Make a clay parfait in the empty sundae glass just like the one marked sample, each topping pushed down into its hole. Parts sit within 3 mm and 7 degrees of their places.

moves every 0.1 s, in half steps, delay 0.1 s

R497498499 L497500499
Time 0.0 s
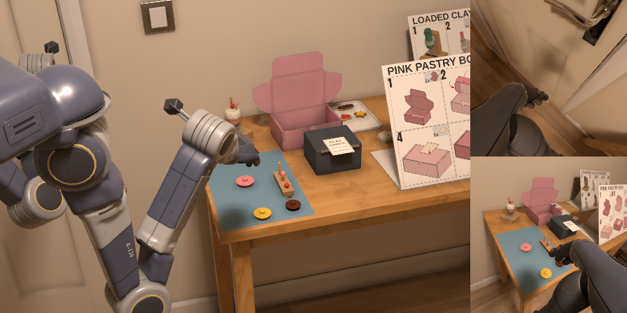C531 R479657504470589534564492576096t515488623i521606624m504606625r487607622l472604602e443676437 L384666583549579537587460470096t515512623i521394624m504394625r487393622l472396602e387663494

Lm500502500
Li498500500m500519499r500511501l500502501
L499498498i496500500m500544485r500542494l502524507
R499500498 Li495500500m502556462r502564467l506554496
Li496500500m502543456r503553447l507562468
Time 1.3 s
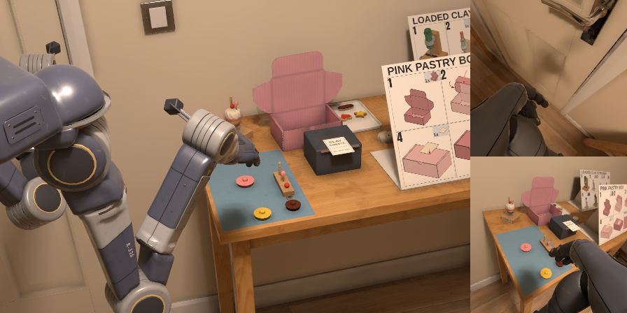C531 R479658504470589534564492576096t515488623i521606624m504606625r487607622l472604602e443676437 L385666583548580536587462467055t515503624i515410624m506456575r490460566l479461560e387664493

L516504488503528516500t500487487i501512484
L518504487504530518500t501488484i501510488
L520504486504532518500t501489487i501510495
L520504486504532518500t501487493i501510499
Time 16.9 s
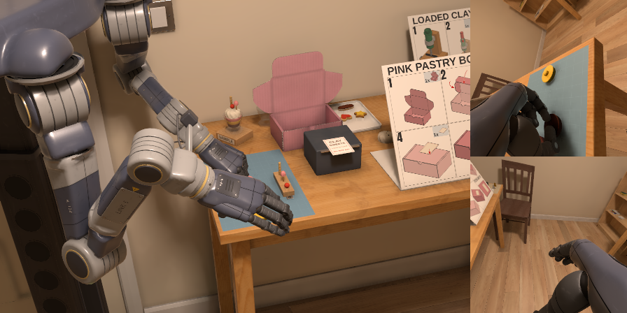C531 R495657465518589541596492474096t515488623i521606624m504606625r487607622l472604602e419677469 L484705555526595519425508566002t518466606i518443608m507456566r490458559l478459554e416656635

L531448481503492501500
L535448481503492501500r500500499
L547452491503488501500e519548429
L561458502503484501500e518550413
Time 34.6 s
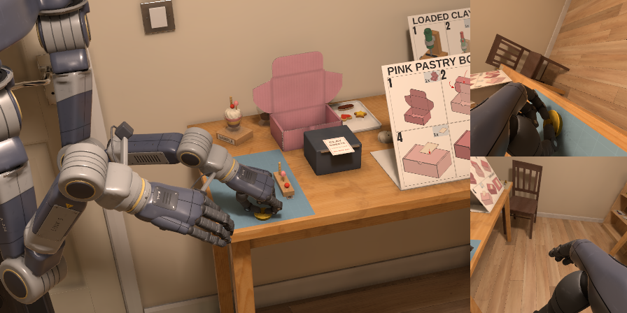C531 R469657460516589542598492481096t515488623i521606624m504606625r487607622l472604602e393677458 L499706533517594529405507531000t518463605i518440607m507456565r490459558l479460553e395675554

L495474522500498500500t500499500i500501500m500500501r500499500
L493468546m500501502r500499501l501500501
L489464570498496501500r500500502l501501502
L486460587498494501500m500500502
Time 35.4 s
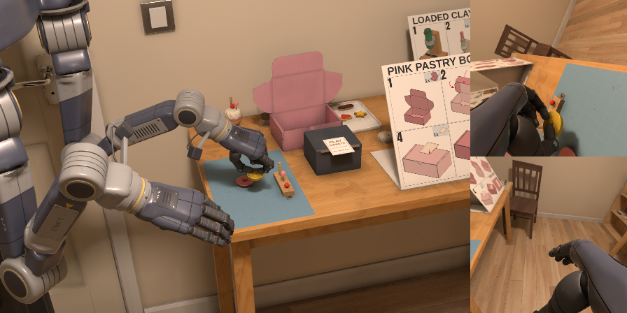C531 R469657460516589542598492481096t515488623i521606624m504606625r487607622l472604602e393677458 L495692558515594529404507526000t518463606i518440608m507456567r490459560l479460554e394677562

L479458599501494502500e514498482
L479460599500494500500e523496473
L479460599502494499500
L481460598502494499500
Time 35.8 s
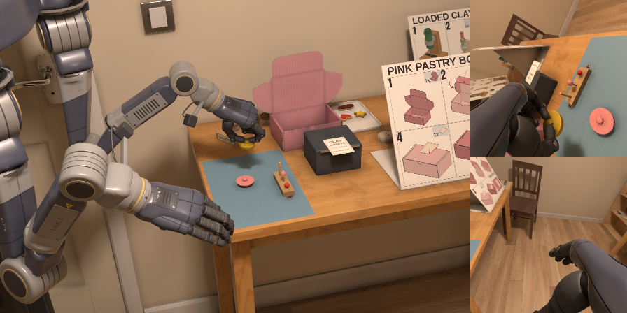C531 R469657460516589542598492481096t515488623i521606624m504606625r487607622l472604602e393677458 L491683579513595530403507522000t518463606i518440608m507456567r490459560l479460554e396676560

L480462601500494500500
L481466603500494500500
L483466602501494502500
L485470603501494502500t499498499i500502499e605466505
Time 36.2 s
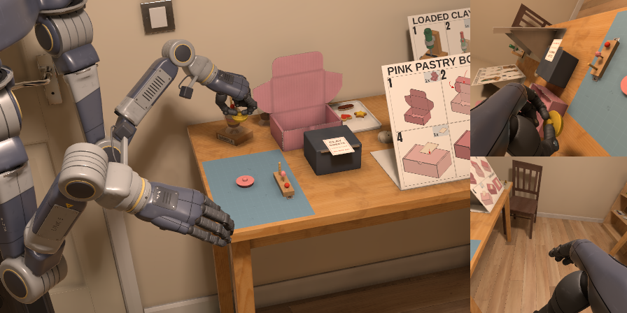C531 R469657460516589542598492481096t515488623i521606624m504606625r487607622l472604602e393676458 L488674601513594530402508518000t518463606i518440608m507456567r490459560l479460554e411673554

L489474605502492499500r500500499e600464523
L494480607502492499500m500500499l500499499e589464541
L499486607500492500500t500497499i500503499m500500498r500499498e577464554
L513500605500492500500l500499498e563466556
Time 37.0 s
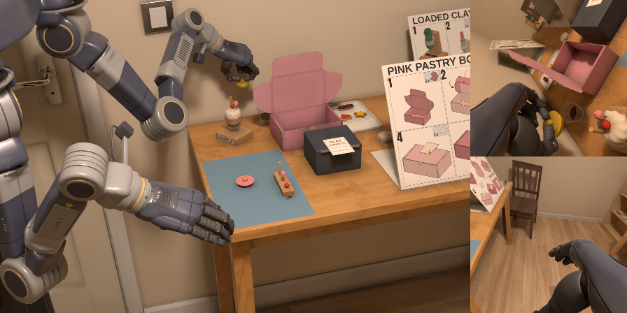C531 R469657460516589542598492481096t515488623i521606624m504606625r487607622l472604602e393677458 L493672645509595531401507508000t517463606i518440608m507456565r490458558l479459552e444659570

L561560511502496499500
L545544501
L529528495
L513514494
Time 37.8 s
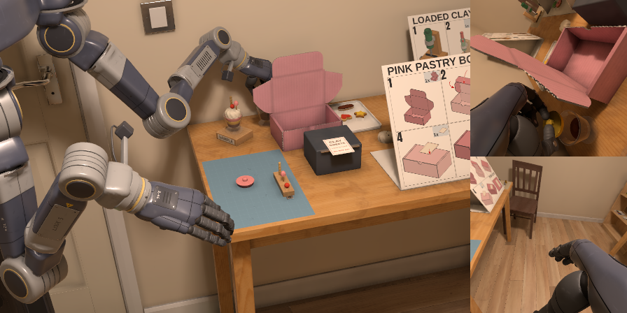C531 R469657460516589542598492481096t515488623i521606624m504606625r487607622l472604602e393677458 L507686648508594532400507505000t517463606i518440608m507456565r490458558l478459552e444658571

Lt500498499m500500502
hold
L498498496
hold
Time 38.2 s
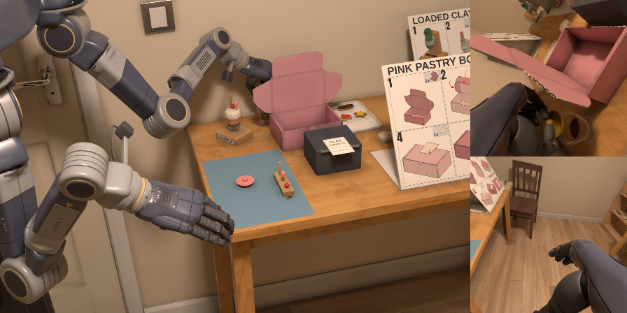C531 R469657460516589542598492481096t515488623i521606624m504606625r487607622l472604602e393677458 L507686648508594532400507505000t517463606i518440608m507456568r490458560l478460554e444659571

hold
hold
L496504502499500498500
L496510500497500495500
L494516501495500494500
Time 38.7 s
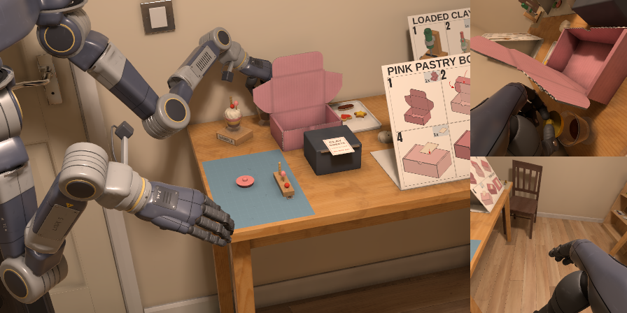C531 R469657460516589542598492481096t515488623i521606624m504606625r487607622l472604602e393677458 L507687648509594532400507505000t517463606i518440608m507456568r490458560l478460554e444659571

L494520501495500494500
L496522502497500495500
L497520499
L497518499
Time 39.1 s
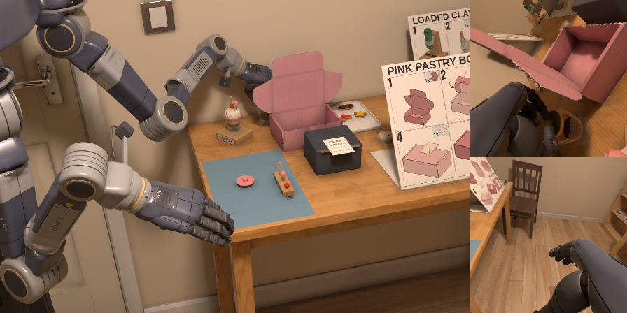C531 R469657460516589542598492481096t515488623i521606624m504606625r487607622l472604602e393677458 L506691648513595529401512505000t517463606i518440608m507456568r490458560l478460554e442660571

L499514498
L499508498
hold
hold
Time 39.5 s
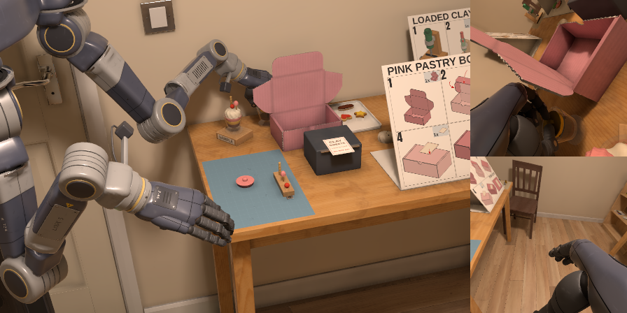C531 R469657460516589542598492481096t515488623i521606624m504606625r487607622l472604602e393677458 L506694648513595529401512505000t517463606i518440608m507456568r490458560l478460554e441661571

hold
Lt500499500
Lt501500500i500501500
Lt500502500i500498500
Lt500504501i500497500
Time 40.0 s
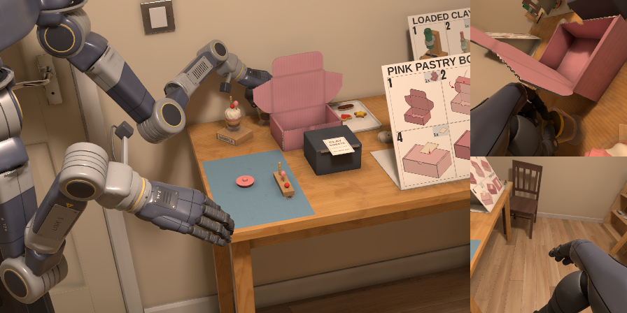C531 R469657460516589542598492481096t515488623i521606624m504606625r487607622l472604602e393677458 L507694648513595529401512505000t518463606i518440608m507456568r490458560l478460554e441661571

Lt500504500m500500501r500500501
Lt500504500m500501503r500500502l501501502
Li499499500m500501504l501502503
Lm499500504r500500502
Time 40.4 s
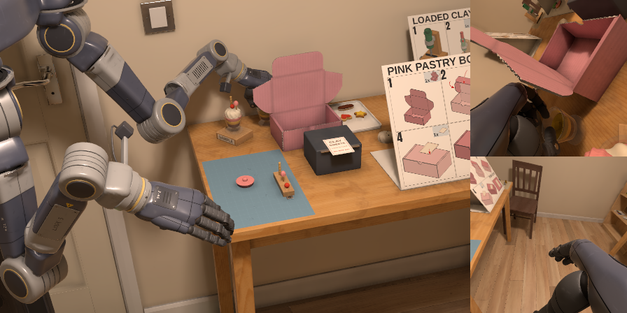C531 R469657460516589542598492481096t515488623i521606624m504606625r487607622l472604602e393677458 L506694648513595529401512505006t518468606i518437608m507456570r490458561l478460555e441661571

Lm499500503r500500502l500500502
Lt500501500r500500502
Lm500500502r500500502l501500502
Ll501500502
Lr500501501
Lr500501501
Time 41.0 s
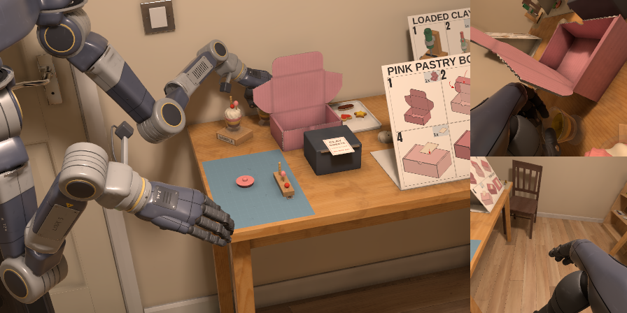C531 R469657460516589542598492481096t515488623i521606624m504606625r487607622l472604602e393677458 L507694648513595529401512505008t518469606i518436608m506457574r490459565l479461560e441661571

hold
L498492501r500501501
L498482501
L490472498t500502501i500499500e510490497
L479466494
L463456491t500501500
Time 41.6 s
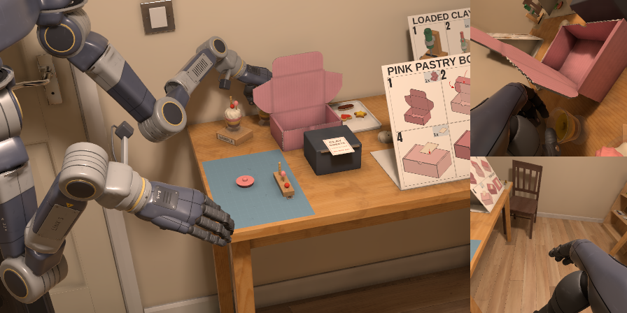C531 R469657460516589542598492481096t515488623i521606624m504606625r487607622l472604602e393676458 L506691648513595529401512505008t518469606i518436608m506457574r490460566l479461560e442661571

L443446488
L430438479
L426436467499502503500
L433446448e483512475
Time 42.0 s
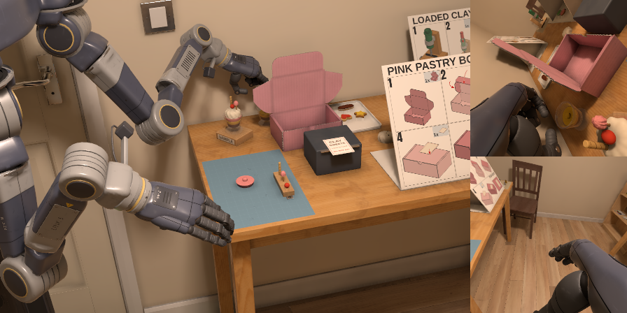C531 R469657460515589542598492481096t515488623i521606624m504606625r487607622l472604602e393676459 L495680645513595529401512505010t518470606i518435608m506457574r490460566l479461560e440662569

L447464428501500502500e466520457
L468486411502500504500e443528446
L487508400500500504500e421534447
L501524397e403534456
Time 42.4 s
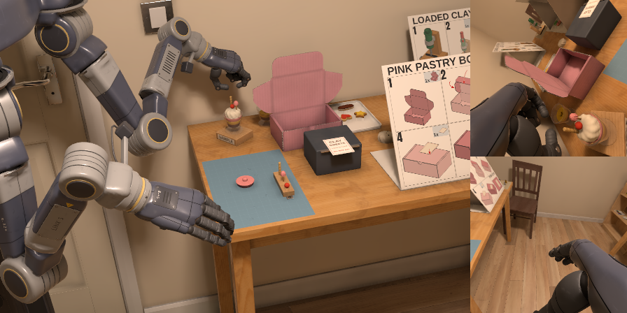C531 R469657460516589542598492481096t515488623i521606624m504606625r487607622l472604602e393676458 L484672631512594530401511506010t518470606i518435608m506457574r490460566l479461560e431667560

L512532401499500503500
L518536405501500502500
L519538406501500502500
L516540405
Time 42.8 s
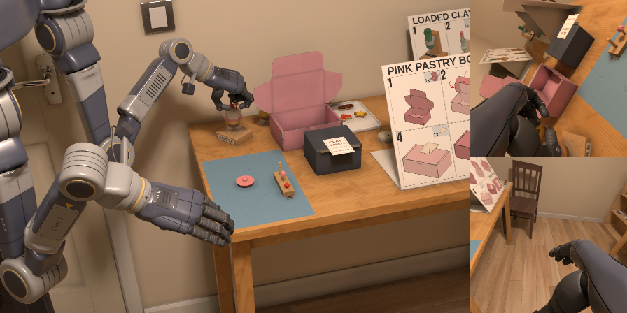C531 R469657460516589542598492481096t515488623i521606624m504606625r487607622l472604602e393676458 L486679609510595531401509505010t518470606i518435608m506457574r490460566l479461560e408674555

L516544405501500502500
L514544404
L509546404
L504546411
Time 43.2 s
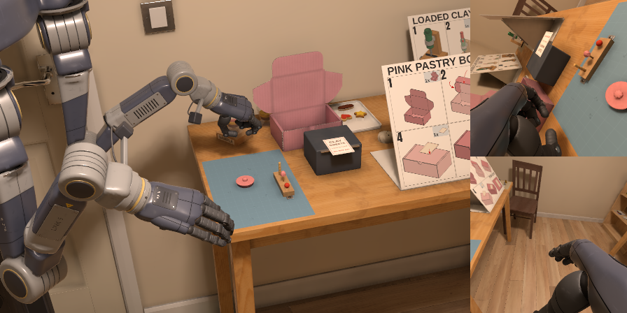C531 R469657460516589542598492481096t515488623i521606624m504606625r487607622l472604602e393676458 L489688589509594532400507505010t518470606i518435608m506457574r490460566l479461560e392677567

L498544419498500501500
L495534436
L495524458
L498512477
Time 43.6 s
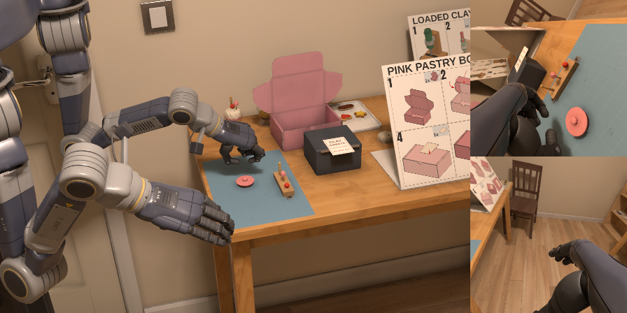C531 R469657460516589542598492481096t515488623i521606624m504606625r487607622l472604602e393676458 L489697572508594532400507505010t518470606i518435608m506457574r490460566l479461560e389677578

L498504492
L497500499
hold
hold
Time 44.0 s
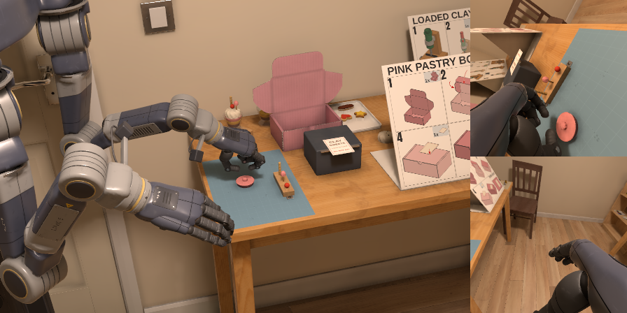C531 R469657460516589542598492481096t515488623i521606624m504606625r487607622l472604602e393676458 L489699569508594532400507505010t518470606i518435608m506457574r490460566l479461560e389677578

hold
hold
hold
L499500503
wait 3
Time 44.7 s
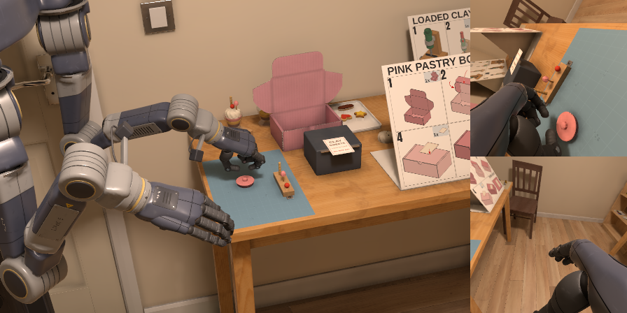C531 R469657460516589542598492481096t515488623i521606624m504606625r487607622l472604602e393676458 L489699569508594532400507505010t518470606i518435608m506457574r490460566l479461560e389677578

L497508499
L499520498501500502500
L499526498e502498517
L501526497e502498521
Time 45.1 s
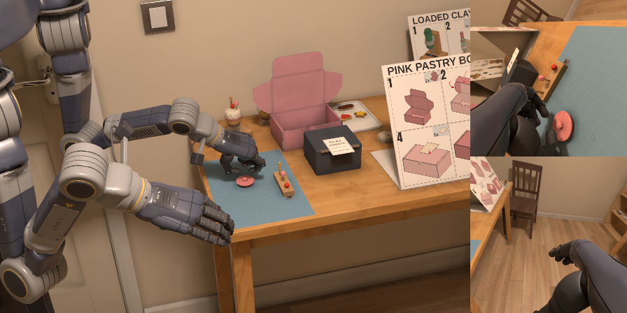C531 R469657460516589542598492481096t515488623i521606624m504606625r487607622l472604602e393676458 L489702569507594532400506505010t518470606i518435608m506457574r490460566l479461560e389677579

L499522498e500498518
L498516501e499498512
L498510501e498500505
Le498500501
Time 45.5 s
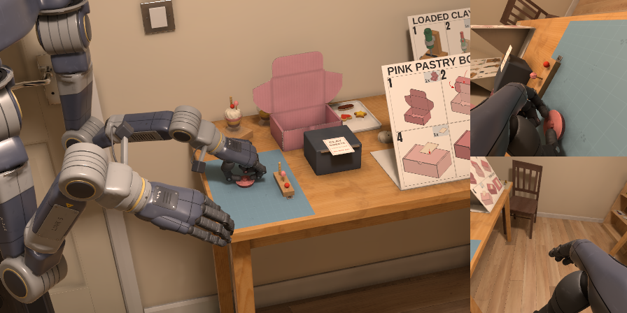C531 R469657460516589542598492481096t515488623i521606624m504606625r487607622l472604602e393676458 L489706568507594532400506505009t517470606i518435608m506457574r490460566l479461560e389676583

hold
Lt500501501
Lt500497501i500504500
L498500501502500499500t500496501i500505500
hold
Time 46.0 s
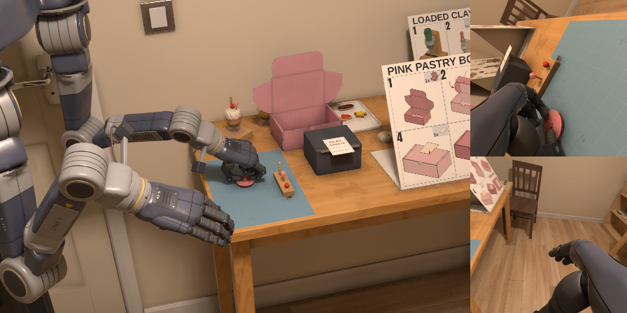C531 R469657460516589542598492481096t515488623i521606624m504606625r487607622l472604602e393676458 L489706568507594532400506505007t517469606i518437608m506457574r490460566l479461560e389676583

L498502501t501497500i501505500
Li501505500
Li501505500
Lt501502500i500501500
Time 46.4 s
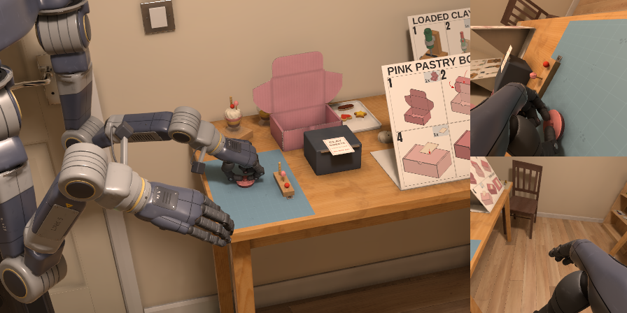C531 R469657460516589542598492481096t515488623i521606624m504606625r487607622l472604602e393676458 L489706568508594533400507505002t517466606i519443608m506457574r490460566l479461560e389676584

Lt500499499i500502499m500500499r500500499l500500499
Lt500497498i500503498m500500497r500500497l500500497
Ll501500497
Lt501497499i501504499m500500497r500500497
Lm500500497r500500497l501499497
Lm500500497
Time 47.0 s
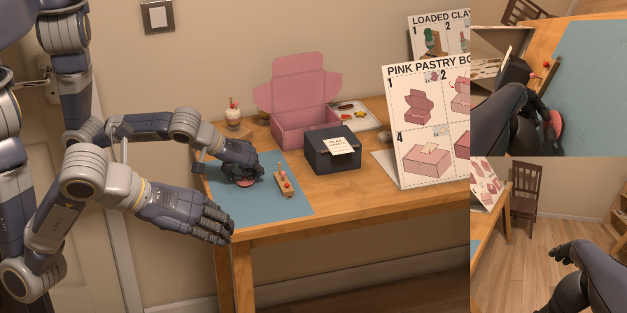C531 R469657460516589542598492481096t515488623i521606624m504606625r487607622l472604602e393676458 L489706568508594533400506505001t517466606i518443608m506456571r490460563l479461557e389676584

Lt500497499i500504498m500500497r500500497
Lm500500497r500499497l500499498
hold
Lm500500497l500499498
hold
Lm500499498r500499499
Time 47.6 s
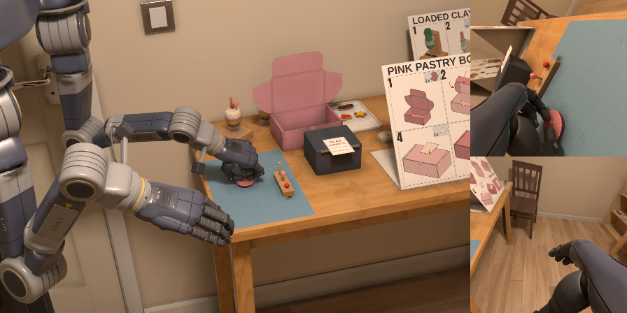C531 R469657460516589542598492481096t515488623i521606624m504606625r487607622l472604602e393676458 L489706568508594533400507505001t517466606i518443608m506456566r490459558l479459553e389676584

L498500501
L498492501
L498484501
L497472508t500498499i500503499m500500501
L497464521t500499499i500502499m500500502r500500501l500500501
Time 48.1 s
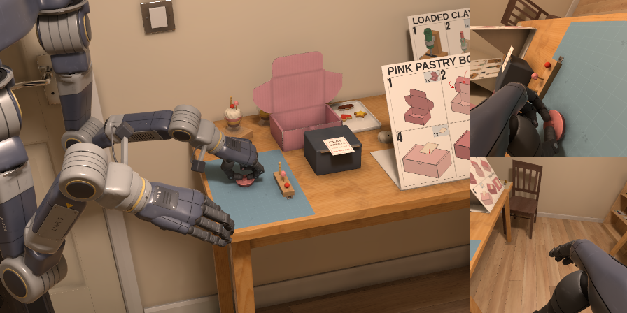C531 R469657460516589542598492481096t515488623i521606624m504606625r487607622l472604602e393676458 L489705568508594533400506505002t517466606i518443608m506455564r490458558l479459552e389676582

L496452542m500501503r500500502l500500502
L495440563
L491434578
L488434586
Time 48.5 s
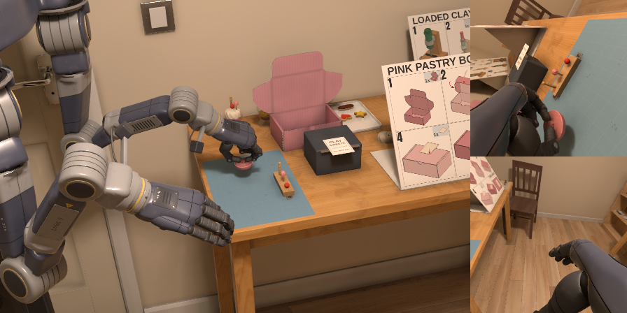C531 R469657460516589542598492481096t515488623i521606624m504606625r487607622l472604602e393676458 L489695577508594533400506505001t517466606i518443608m506456567r490458559l478459554e389677578

L487438588
L487440588501500502500t500497499i501504498
L487444593
L488448599m500499499
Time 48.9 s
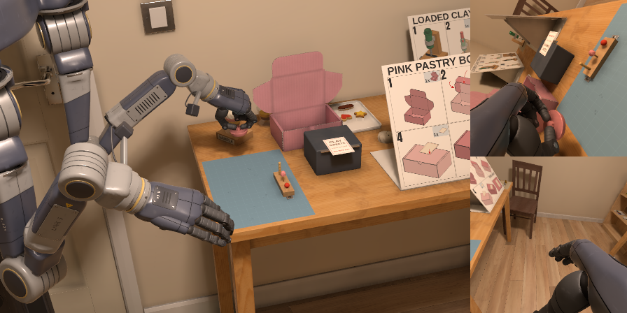C531 R469657460516589542598492481096t515488623i521606624m504606625r487607622l472604602e393676458 L487681596507594532400506505001t517466606i518443608m506457567r490458560l478459554e400675555

L490454603t501496498i501505498r500500499l500500499
L491458605502498499500m500499498r500499498e619462516
L496468606l500500498e610458535
L503478607t500496498e595458554
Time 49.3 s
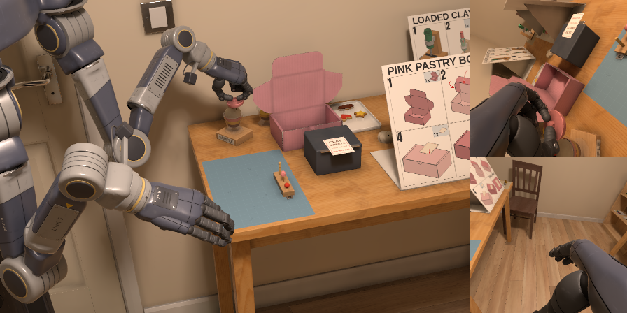C531 R469657460516589542598492481096t515488623i521606624m504606625r487607622l472604602e393677458 L486671617507594532400506505002t518466606i519443608m506456566r490458559l478459553e425668553

L516494606e575462564
L528512600e555468562
L545536580e532478547
L559556558e517488530
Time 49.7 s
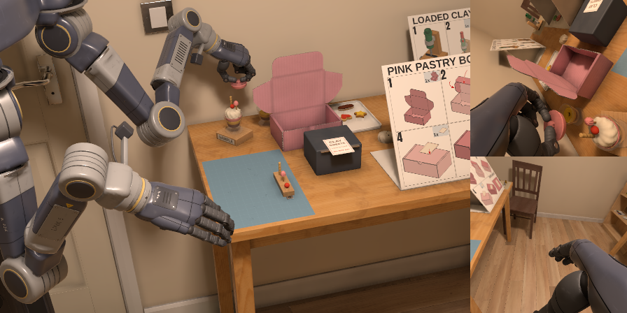C531 R469657460516589542598492481096t515488623i521606624m504606625r487607622l472604602e393677458 L490669640507594532400506505002t518466606i519444608m506455565r490457558l478459552e443659565

L564564531
L560562513502500499500
L546548502
L528530498
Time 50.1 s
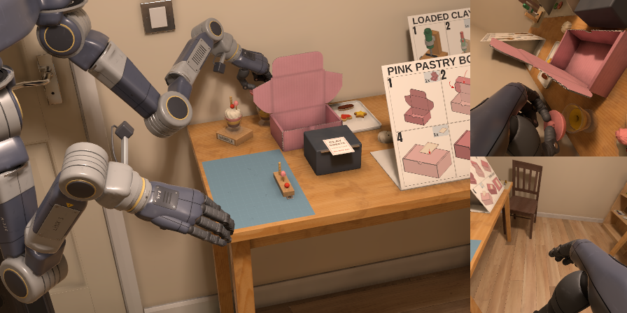C531 R469657460516589542598492481096t515488623i521606624m504606625r487607622l472604602e393677458 L503682649507594532400505505002t517466606i519444608m506455565r490457558l478459552e446657570

L510514497
L501504497i500504498
Lt500498499i500503498m500500501l501500501
Lr500501501
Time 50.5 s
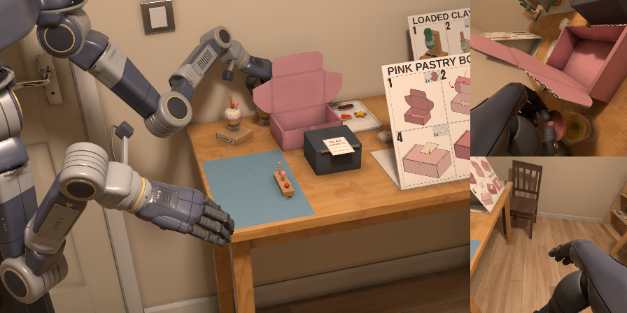C531 R469657460516589542598492481096t515488623i521606624m504606625r487607622l472604602e393677458 L507686649507594533400506505002t517466606i519444608m506455565r490457558l478459552e445658570

Lt500497499m500501502r500501502l501500502
hold
L498500496
hold
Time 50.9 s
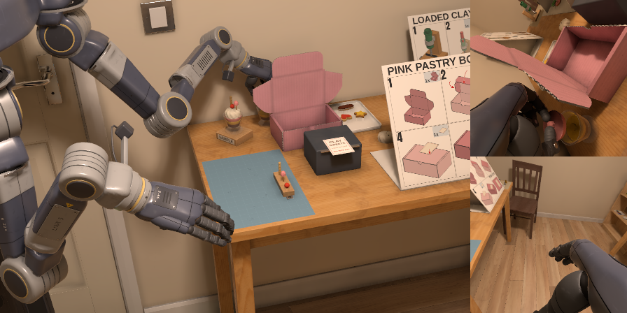C531 R469657460516589542598492481096t515488623i521606624m504606625r487607622l472604602e393677458 L507686649507594533400506505001t517466607i518444608m506456567r490458559l479459554e445658570

hold
hold
L500504500499502503500
L500510500496502506500
L500518500495500509500
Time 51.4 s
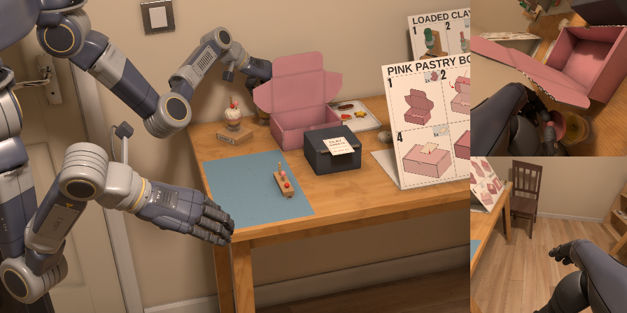C531 R469657460516589542598492481096t515488623i521606624m504606625r487607622l472604602e393677458 L507687648507594533400505506001t517466607i518444608m506456567r490458560l479459554e445658570

L498524501495498509500
L498526501498500505500
L498522501499500503500
L497518499
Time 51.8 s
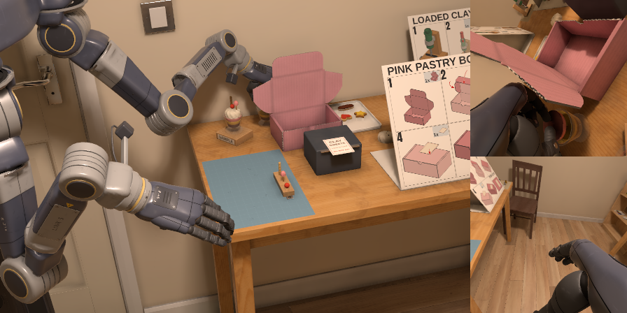C531 R469657460516589542598492481096t515488623i521606624m504606625r487607622l472604602e393677458 L507692648501595530400499506001t517466607i518444608m506456567r490458560l479459554e446657572

L497516499
L499510498
hold
hold
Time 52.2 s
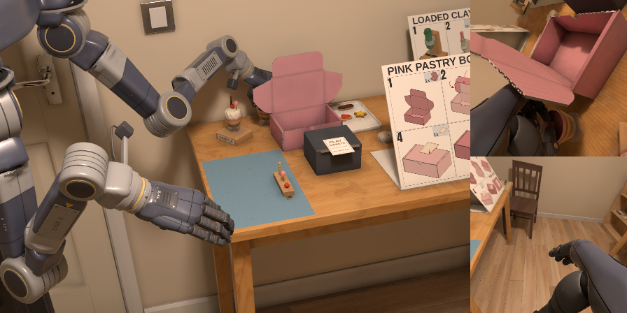C531 R469657460516589542598492481096t515488623i521606624m504606625r487607622l472604602e393677458 L507695648501596530400499505001t517466607i518444608m506456567r490458560l479459554e445658572

hold
Lt500498499i500501499
Lt499500500i500501500
Lt500502500i500498500
Lt500503500i499497500
Lt500505501i499493500m500500501r500500501l500500501
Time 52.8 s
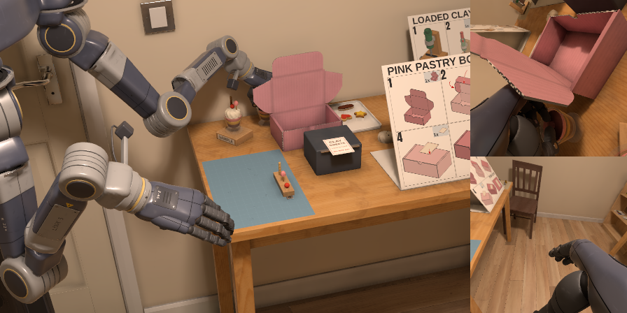C531 R469657460516589542598492481096t515488623i521606624m504606625r487607622l472604602e393677458 L507695648501595530400499505002t517466607i518443608m506456567r490458560l479459554e445658572

Lt500502500m500500502r500500502l500501502
Lm500500502r499500503l500501504
Lm500500505r499500503l500502503
Lm500500505l500501503
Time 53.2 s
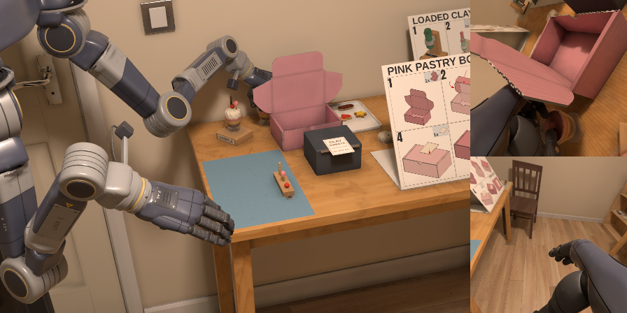C531 R469657460516589542598492481096t515488623i521606624m504606625r487607622l472604602e393677458 L507695648501595530400499505009t517470607i518437608m506456569r490458562l479460556e445658572

Lr500500502
hold
Lr500501501
hold
Lr500501501
hold
L497492499
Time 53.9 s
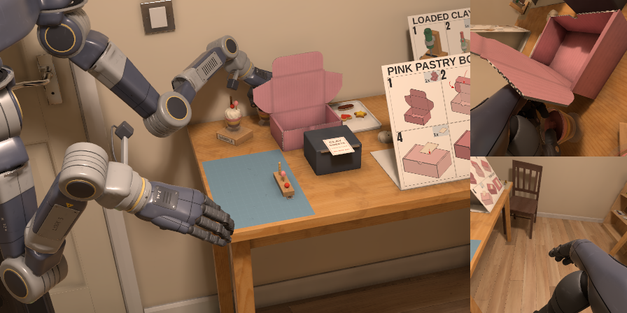C531 R469657460516589542598492481096t515488623i521606624m504606625r487607622l472604602e393677458 L507695648501595530400499505008t517470607i518436608m506457573r490460565l478461559e445658572

L497480499e510490497
L499460503t500508500i499492500e518482500
L503436505t499514502i498484502m500500501
L504416509t498516504i498485502
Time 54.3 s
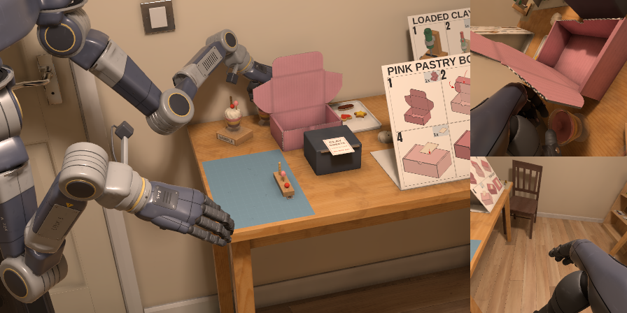C531 R469657460516589542598492481096t515488623i521606624m504606625r487607622l472604602e393676458 L507689649501595530400499505014t517473607i517432608m506457573r490460566l478461559e447656572

L505402511t498510502
L508398507500502500500t499505501e540452518
L514396502
L522398490502504499500
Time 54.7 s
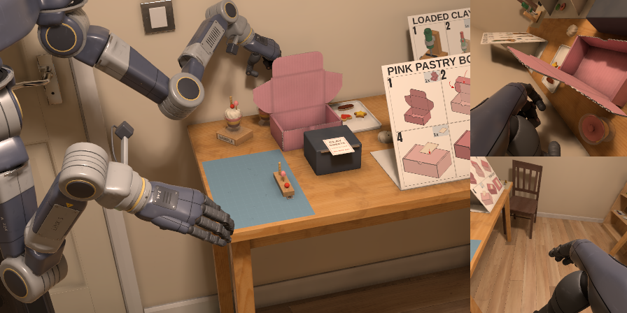C531 R469657460516589542598492481096t515488623i521606624m504606625r487607622l472604602e393676458 L510669650501595530400499506033t515486609i515420610m506457574r490460566l478461559e454648575

L529404477502506499500
L539416461499508498500
L549432445499510498500
L555456431501512497500e516472468
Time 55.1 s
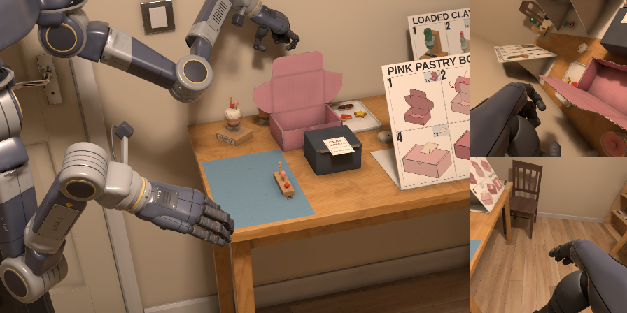C531 R469657460516589542598492481096t515488623i521606624m504606625r487607622l472604602e393676458 L517649644503595530401500511034t515487609i515420610m506457574r490460566l478461559e460638577

L559484425501514497500
L562508421501514497500
L561526424501514497500
L556542428501514497500
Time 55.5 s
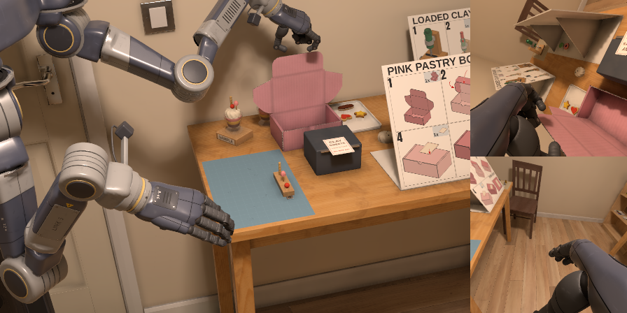C531 R469657460516589542598492481096t515488623i521606624m504606625r487607622l472604602e393676458 L531647628508595530402501521034t515487609i515420610m506457574r490460566l478461559e462635569

L553554434501514497500
L550566442501514497500
L547574451501514497500e489516487
L542578462501514497500e490514494
